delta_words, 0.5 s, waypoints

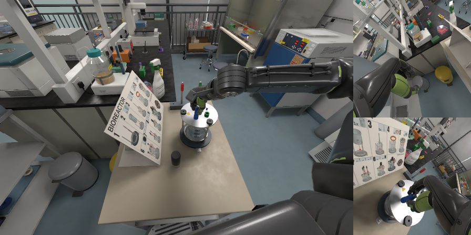R 85 357 389, 3 100 7, -41 -5 91, 11, tips 15 34 124, 24 60 125, 6 60 125, -11 43 56, -22 42 51. L -476 157 208, -1 100 0, 25 0 -97, 32, tips 15 -23 124, 21 -71 125, 4 -70 125, -12 -71 121, -27 -72 109. Base. Head -15 46. Camera 582, 0 72 69, 100 0 0

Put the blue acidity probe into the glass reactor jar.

R up 1 open 17t500490500i500509500m500510500r500498504l501498504 L open 1t501500500l500500500 B500500500 E501500
